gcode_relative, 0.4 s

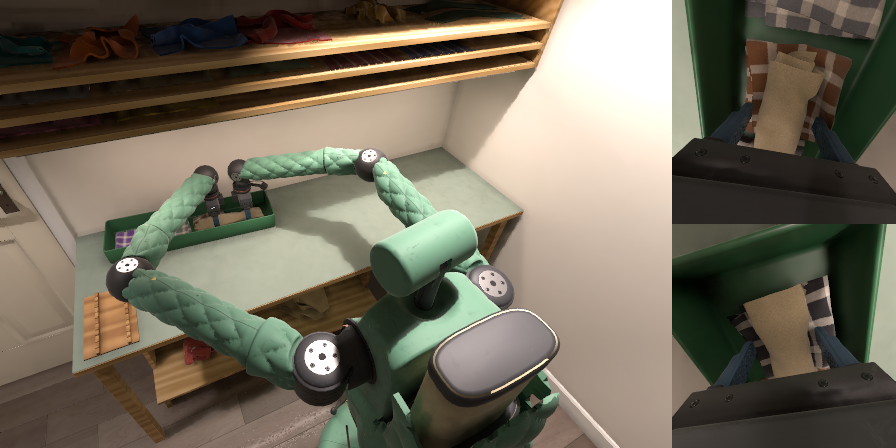R 908 197 38, 0 0 -100, -100 9 0, 83. L 917 320 39, 0 0 -100, 100 -9 0, 83. Base. Camera -263 420 1045, 64 -36 -68, -45 -89 4

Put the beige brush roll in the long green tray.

T1 G91 G1 X-0.4 Y-0.4 Z30.6
T2 G91 G1 X0.0 Y-0.2 Z30.3 A0.0 B0.0 C0.0 S83.3
